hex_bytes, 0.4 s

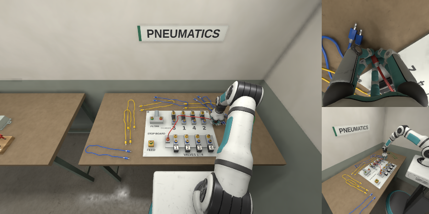R 442 916 597, 12 99 -1, -99 12 8, 9, tips 0 -18 145, 10 -4 145, 6 7 143, -7 8 144, -13 -3 145. Base. Camera 933, 0 77 64, 100 0 0

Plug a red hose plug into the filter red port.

80480A802800800800EC980D7488578F57CC89B8768AE87978A8A286B70B7DA88E800800800
